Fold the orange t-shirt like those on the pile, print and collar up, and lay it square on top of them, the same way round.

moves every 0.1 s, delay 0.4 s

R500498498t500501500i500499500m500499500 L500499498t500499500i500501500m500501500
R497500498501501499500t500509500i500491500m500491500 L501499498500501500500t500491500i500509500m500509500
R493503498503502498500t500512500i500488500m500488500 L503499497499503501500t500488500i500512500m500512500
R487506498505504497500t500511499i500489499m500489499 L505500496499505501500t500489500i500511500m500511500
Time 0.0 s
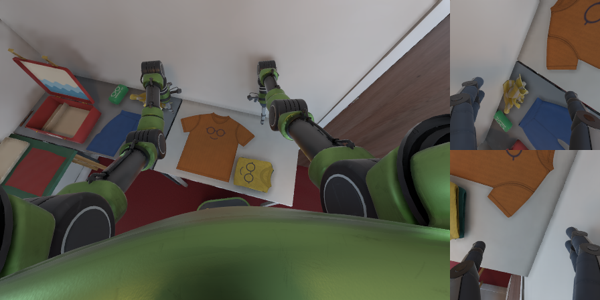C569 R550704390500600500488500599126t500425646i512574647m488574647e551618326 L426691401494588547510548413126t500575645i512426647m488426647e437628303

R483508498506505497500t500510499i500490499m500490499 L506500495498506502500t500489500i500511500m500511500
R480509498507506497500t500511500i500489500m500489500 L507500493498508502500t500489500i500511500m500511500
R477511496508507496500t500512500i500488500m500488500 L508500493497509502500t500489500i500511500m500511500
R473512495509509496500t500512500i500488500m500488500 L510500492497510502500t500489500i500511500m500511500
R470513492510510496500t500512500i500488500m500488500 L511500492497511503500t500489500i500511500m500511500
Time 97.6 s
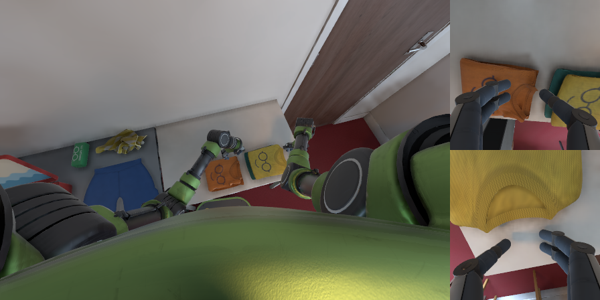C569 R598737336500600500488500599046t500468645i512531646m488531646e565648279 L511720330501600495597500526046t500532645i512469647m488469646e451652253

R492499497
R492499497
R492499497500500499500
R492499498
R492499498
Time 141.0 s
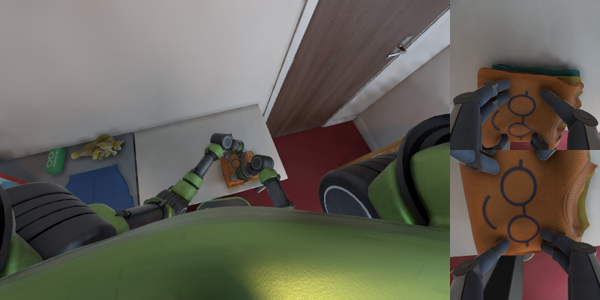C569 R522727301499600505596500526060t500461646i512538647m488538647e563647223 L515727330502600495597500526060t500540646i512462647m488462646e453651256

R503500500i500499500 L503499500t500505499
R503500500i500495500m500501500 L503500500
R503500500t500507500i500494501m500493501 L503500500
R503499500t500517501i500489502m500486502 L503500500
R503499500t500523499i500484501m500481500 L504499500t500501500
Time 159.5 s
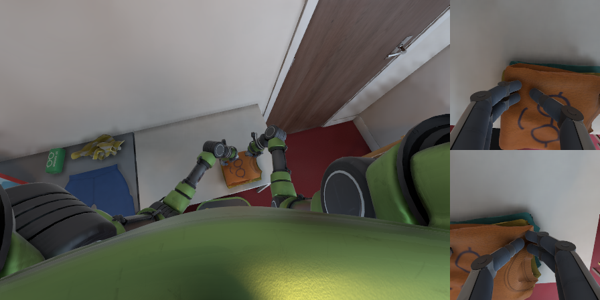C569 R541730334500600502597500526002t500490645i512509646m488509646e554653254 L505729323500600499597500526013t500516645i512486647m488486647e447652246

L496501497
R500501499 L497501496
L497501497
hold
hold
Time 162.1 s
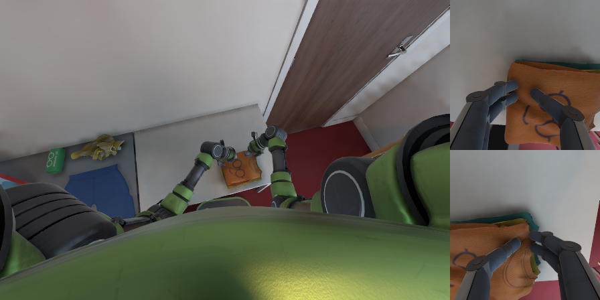C569 R541727334500600502597500526016t500483645i512516646m488516647e554653253 L504726321500600499597500526019t500517646i512481647m488481647e446653243

R500493493 L502495495
R500495488 L503496490
R500496482 L504497485501500500500
R499496476 L505497480
R499496473 L506498476
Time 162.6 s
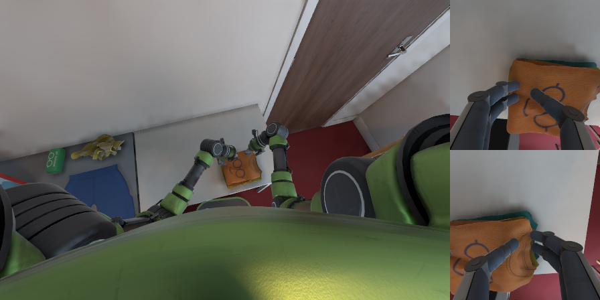C569 R541722333500600501597500526017t500482645i512517646m488516647e554653252 L504722321500600498597500526017t500518646i512483647m488483647e445653243

R499497470 L507498475
R500497470 L507499474
R500498471 L507499476501500500500
R501498474 L506499477
R501499477 L505499481
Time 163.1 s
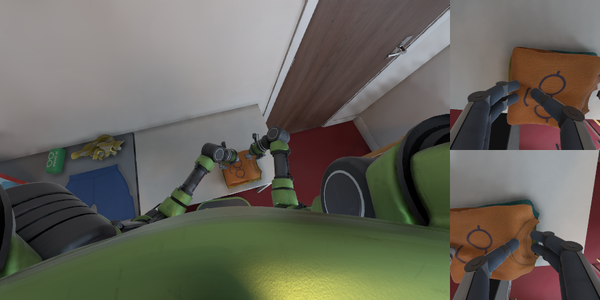C569 R541721325500600501597500526017t500482645i512517646m488516647e553652242 L506721314500600499597500526017t500518646i512483647m488483647e442653238

R501500480 L504501484
R500503483 L503503487
R500505486 L503505488
R500508487499500500500 L502508489
R501509489 L502510491
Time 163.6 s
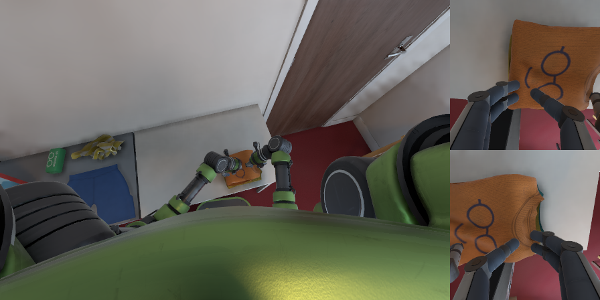C568 R541720314500600501597500526017t500482645i512517646m488516647e553650232 L509721305500600500597500526017t500518646i512483647m488483647e438652234

R501510490 L501511492
R500510492499500499500 L501510494
R500509494 L501509495
R500506496 L501506497
hold
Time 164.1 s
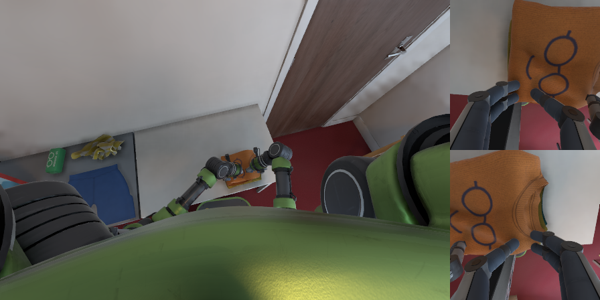C568 R541723308500600500597500526017t500482645i512517646m488516647e552649228 L510724300500600500597500526017t500518646i512483647m488483647e437652233

hold
hold
hold
hold
hold
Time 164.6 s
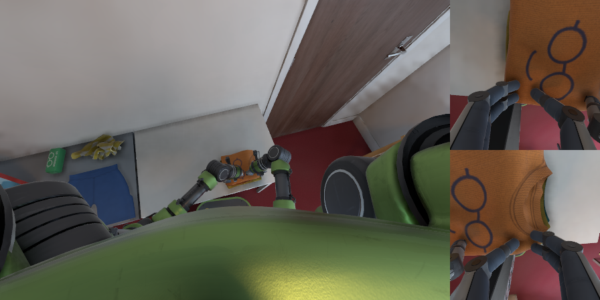C568 R541726306500600500597500526017t500482645i512517646m488516647e552649227 L510727299500600500597500526017t500518646i512483647m488483647e436652233

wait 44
L500502499
L500503499
L500503500
L500502500
hold
hold
L500501499
hold
hold
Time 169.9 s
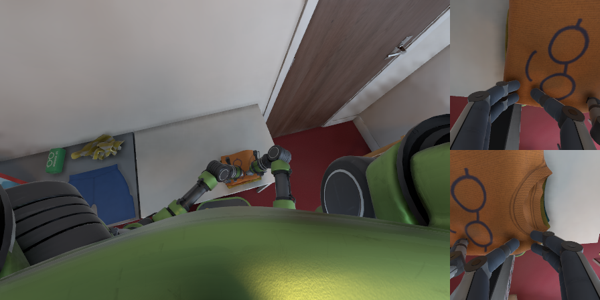C568 R541726306500600500597500526017t500482645i512517646m488516647e552649227 L510728299500600500597500526017t500518646i512483647m488483647e437652233

L500501500
hold
hold
L499501499
hold
L499501499
L500501499
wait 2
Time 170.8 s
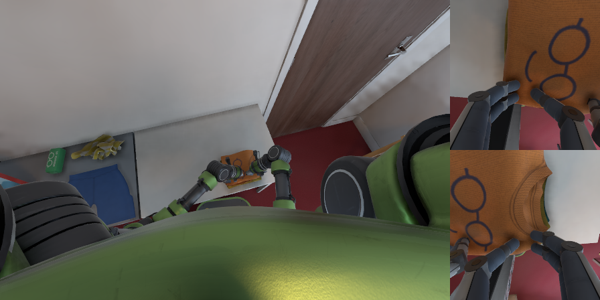C568 R541726306500600500597500526017t500482645i512517646m488516647e552649227 L510729299500600500597500526017t500517645i512484647m488483647e437652233

hold
R500501499
R500503499 L500501500
R500504499
R500505500 L500502500
R500505500
hold
R500502499t500500501 Lm500501500
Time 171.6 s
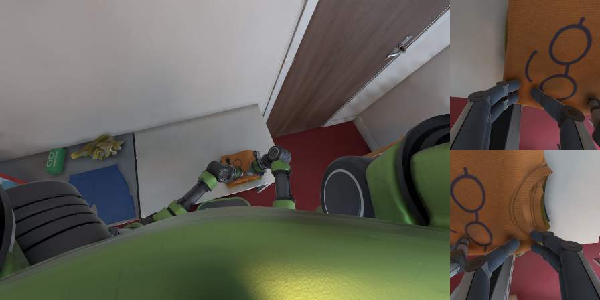C568 R541727306500600500597500526017t500482645i512517646m488516647e552649228 L511729299500600500597500526017t500517645i512484647m488483647e437652233

hold
R500501499 L499501499i500499500
R500501499
hold
R500501499 L500501499
Lm500499500
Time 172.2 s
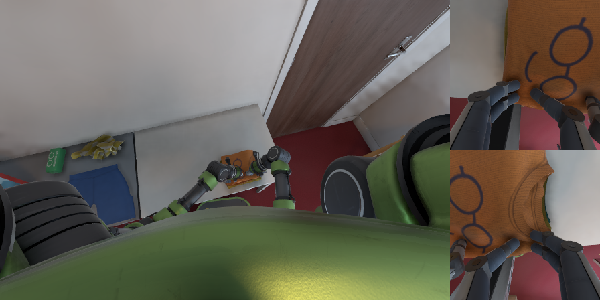C568 R541728306500600500597500526017t500482646i512517646m488516647e552649228 L510729299500600500597500526016t500517645i512484646m488484647e437652233

R501501500 L500502499
R502501500
R503501500 Lt500501500
R503501500t500500499 Li500498501
R504500500
R504500500
R504501500t500501500
R503501500m500499500
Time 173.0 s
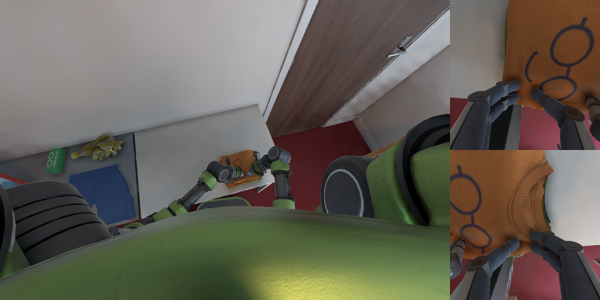C568 R542729306500600500597500526017t500482646i512517646m488516647e552649228 L511730299500600500597500526017t500518645i512484646m488484646e437652233

R503501500t500505499i500496499m500496499
R503500500t500509497i500493498m500492498
R503500500t500509497i500493498 Lm500499501
R503500500t500504499i500496499m500496499
R503501500t500500501i500499500m500499500
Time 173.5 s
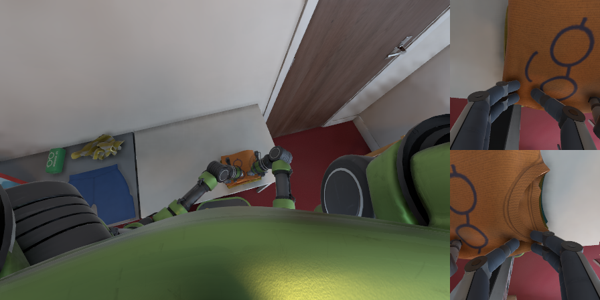C568 R544729306500600500597500526017t500482645i512517646m488516646e551649229 L511730299500600500597500526017t500518645i512484646m488484646e437652233

R503501500t500498501i500501501 Lt500500501
R503501500t500498501m500501501 Li500498501
R503501500t500498501i500501501
R503501500t500498501i500501501m500502501
R503501500
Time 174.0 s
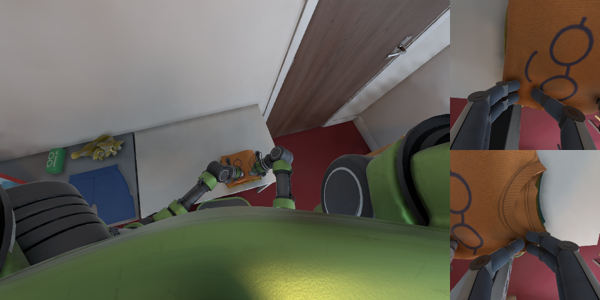C568 R545729307500600500597500526003t500490643i512510645m488509645e551649229 L511730299500600500597500526017t500518645i512484646m488484647e437652233

R503501500
R503501500
Lt500500499
Rt500499500
hold
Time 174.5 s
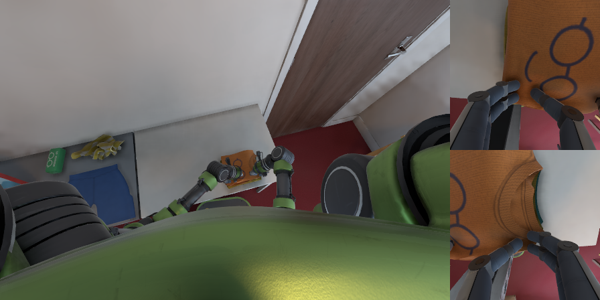C568 R546730307500600500597500526007t500487645i512512646m488511646e550649230 L511730299500600500597500526017t500517646i512483647m488483647e437652233

Ri500501500 Lt500501500
hold
R500498500t500499500m500502500 L499500499t500510500i500489501m500490500
R500496500t500495501i500505501m500506501 L499497499t500521500i500478500m500479500
R500493500t500491501i500509501m500510501 L499493499t500532498i500467498m500467498
R500490499501500501500t500491501i500509500m500510500 L499490499t500538496i500460496m500459496
R499487499t500492501 L500487500t500535495i500475498m500467496
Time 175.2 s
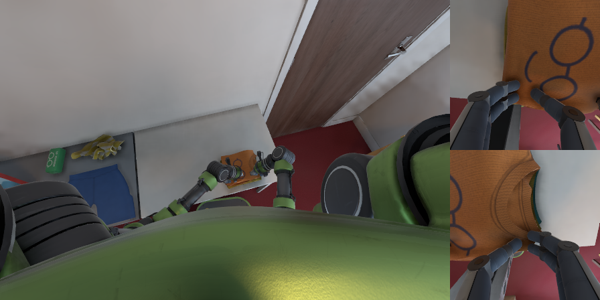C568 R547730307500600500597500526008t500486645i512513646m488511646e550649230 L511730299500600500597500526018t500518645i512483647m488483647e437652233

R499485499t500496500 L500484500t500511500i500493500m500490500
R499485500501500500500t500499500 L500484500t500495502i500504501m500504502
R500486500 L500485500t500489503m500509502
R500489500501500500500 L500489501t500493502i500503501m500506502
R500492500 L500492502i500502501m500503501
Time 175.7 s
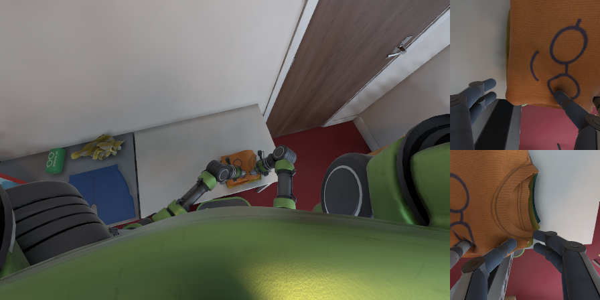C569 R547726307500600500597500526029t500476646i512522646m488522646e550649229 L510726299500600500597500526108t500565642i512441645m488438644e436652232

R502495502501499500500 L499496506498500500500
R504496503501499499500 L498498512497500499500
R506497506501498499500 L496499519496500499500
R508497508501498499500 L494499526496500499500
R511497510501498499500 L494499532496500499500
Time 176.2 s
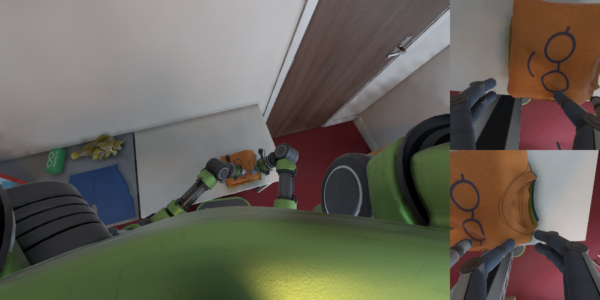C568 R547721307499600502597500526030t500476646i512523646m488523646e549649228 L510721299500600499597500526091t500555645i512447646m488447647e436652232

R513498511501498499500 L493499537497500499500
R514498512501498499500 L493499540497500499500
R515498513501498499500 L492499542497500499500
R515498513501498499500 L492499543496500499500
R516498514501498498500 L492499542496500499500
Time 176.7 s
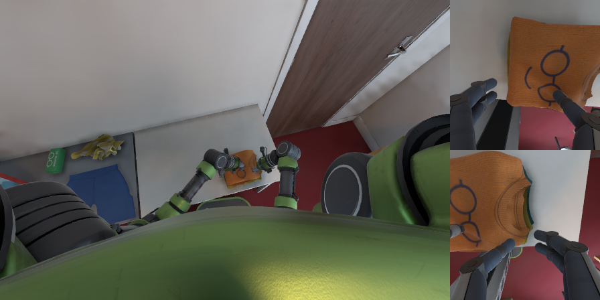C568 R550720310501600503596498529030t500476646i512523646m488523646e549650231 L508720310502600493597500526090t500555645i512447647m488447647e443653239

R516499514501498498500 L493499540496500500500
R515499513502498499500 L493499536497500499500
R514499512502498499500 L494499531497500499500
R513499511501498499500 L495499524497500499500
R512499510500498499500 L496501520496500499500
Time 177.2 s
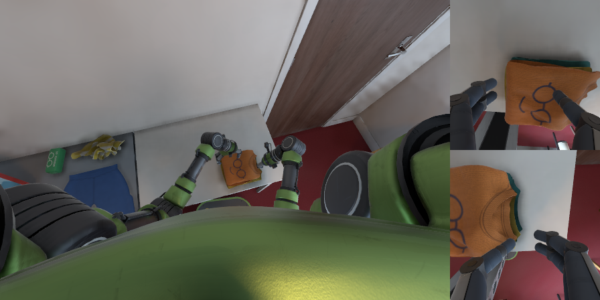C569 R557719316502600505595496531030t500476646i512523646m488523646e549651238 L505720328504599487597500526090t500554645i512447647m488447647e451651255

R512499509500498499500 L497505517496500499500
R511499509 L498510515496500499500
R511500508500498500500 L498514513496500499500
R510500509500498500500 L498518512496500499500
R510501508500498500500 L498521511496500499500
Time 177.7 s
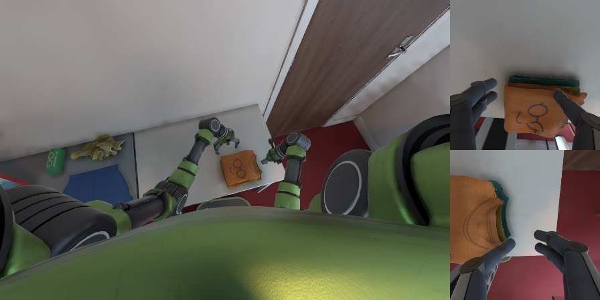C569 R563719322503600506594495534030t500476646i512523646m488523646e551652244 L503721340505598482597500526090t500554645i512447647m488447647e454648267

R509501508 L498522509497500499500
R508500507500498500500 L499520506497500499500
R506500505 L499517504
R505500504 L499514502498500499500
R504500502 L499510501
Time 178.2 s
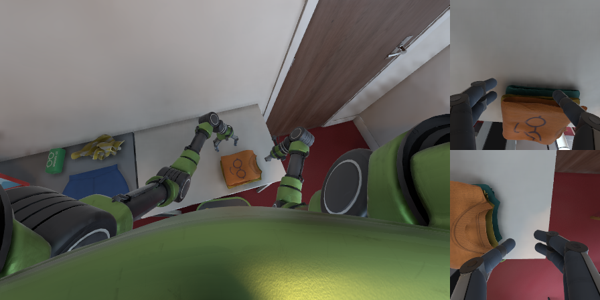C569 R568719326503600506593495537030t500476646i512523646m488523646e552652249 L502728346506597475597500526090t500554645i512447647m488447647e457644279

hold
hold
hold
hold
hold
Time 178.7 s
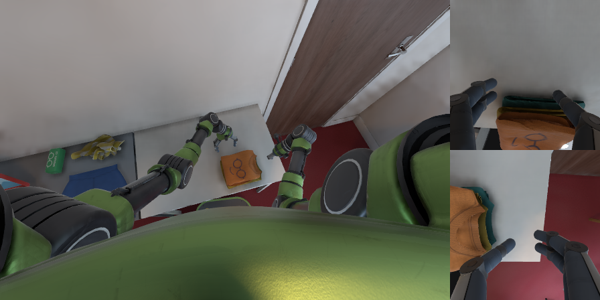C569 R571720328503600506592495538030t500476646i512523646m488523646e553653252 L502735347508596472597500525090t500554645i512447647m488447647e458640286

R500498499501499499500t500496500i500504500m500504500 L499496499t500504500i500496500m500496500
R501497500502499498500t500488500i500513500m500513500 L499493500501500501500t500512500i500487500m500487500
R501496501503500498500t500480500i500520500m500520500 L498490500502500501500t500520500i500480500m500480500
R502494501503500498500t500475500i500525500m500525500 L497487500503500501500
R503493501504500498500t500474500i500527500m500527500 L495484498504500501500
R505491502504500498500t500473499i500525500m500524500 L494481499504500501500
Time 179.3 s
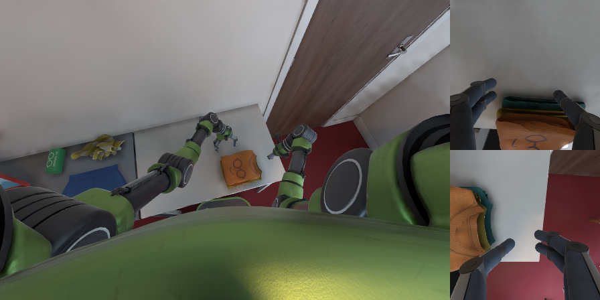C569 R571720328504600507592494539039t500471646i512527647m488527646e553653251 L502734348507596472597500526100t500559646i512442647m488442647e458640286

R506491503505500497500t500477499i500524499m500523499 L492480497504500501500
R506489504505500497500i500515499 L490478497505500501500
R507489504505500497500 L488477496505500501500
R507488503505500497500 L487477496505499501500
R507488503505500496500 L486477495505500501500
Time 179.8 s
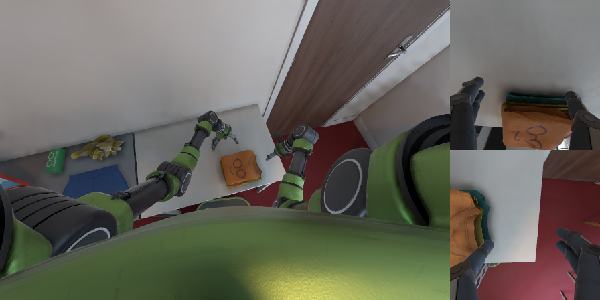C569 R573717330507599513592489538118t500431646i512567647m488566647e552653250 L500728348506597477597500526126t500575645i512426647m488426647e456644278

R507488503505500496500 L485477495505500502500
R508488504506500496500 L483477493505500502500
R509487504507500496500 L480477492505500502500
R509487504507500496500 L476477490505500502500
R509486504507500496500 L473476488505500501500
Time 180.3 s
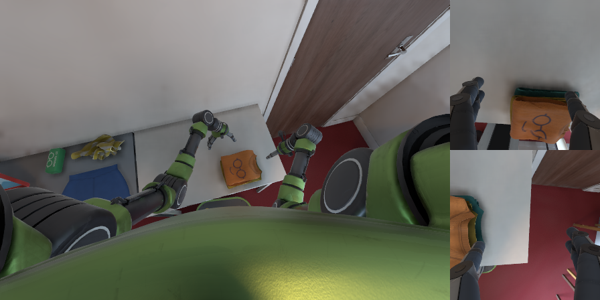C569 R576712332512597520591481537126t500425645i512574646m488574646e551652248 L495718347504599485597500526126t500575645i512426647m488426647e452648268

R509486504507500496500 L469476485506500501500
R509485504508500496500 L465477483506500502500
R509485504507500496500 L463478482505500502500
R509486504507500496500 L463479482505500502500
R508487503506500496500 L466481483504500501500
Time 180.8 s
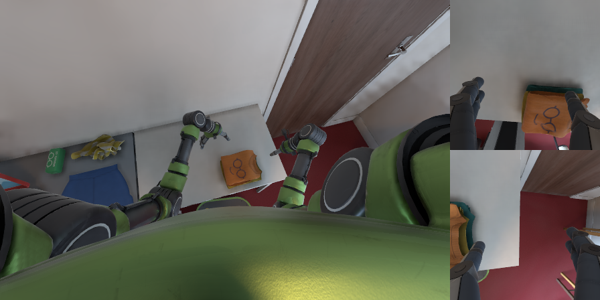C569 R581706334517594530589472535126t500425645i512574646m488574646e550652246 L484707343502600494597500526126t500575645i512426647m488426647e448651257

R507489503505500497500 L469483484503500501500
R506491502504500497500 L474486487503500501500
R505493502503500498500 L480489489
R503495500 L488494493501500501500
L494497496
